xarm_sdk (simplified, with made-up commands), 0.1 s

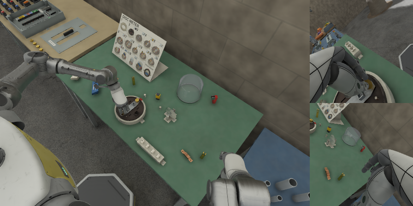R 525 -438 312, 0 0 -100, 87 50 0, 54, tips 11 2 134, 16 99 135, 7 47 80, -11 43 71. L 507 150 81, -1 -6 -100, 25 97 -6, 4, tips 17 -41 134, 25 -60 136, 6 -61 135, -11 -61 131. Base. Camera 230 -372 1044, 39 36 -84, 68 -73 1
right.set_servo_cartesian([524.9, -438.4, 312.4, -179.9, -0.3, 120.1])
right.set_gripper_position(445)
right.move_thumb(10.7, 2.4, 133.6)
right.move_index(16.4, 99.2, 135.4)
right.move_middle(6.9, 46.7, 80.2)
right.move_ring(-10.8, 43.4, 70.9)
left.set_servo_cartesian([506.7, 149.9, 81.1, -176.6, 0.0, 165.3])
left.set_gripper_position(30)
left.move_thumb(16.9, -40.6, 134.2)
left.move_index(24.6, -60.2, 135.6)
left.move_middle(6.2, -60.6, 135.1)
left.move_ring(-11.4, -61.4, 131.3)
base.move(0.0, 0.0, 0.0)

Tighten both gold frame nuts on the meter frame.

right.set_servo_cartesian([525.0, -438.4, 312.3, -179.9, -0.2, 120.1])
right.set_gripper_position(447)
right.move_thumb(10.7, 2.3, 133.6)
right.move_index(16.4, 99.3, 135.4)
right.move_middle(6.9, 47.1, 80.0)
right.move_ring(-10.8, 43.5, 70.3)
left.set_servo_cartesian([506.4, 149.5, 80.3, -176.5, 0.0, 165.2])
left.set_gripper_position(31)
left.move_thumb(17.0, -40.2, 134.3)
left.move_index(24.6, -60.4, 135.7)
left.move_middle(6.2, -60.9, 134.3)
left.move_ring(-11.3, -61.4, 131.3)
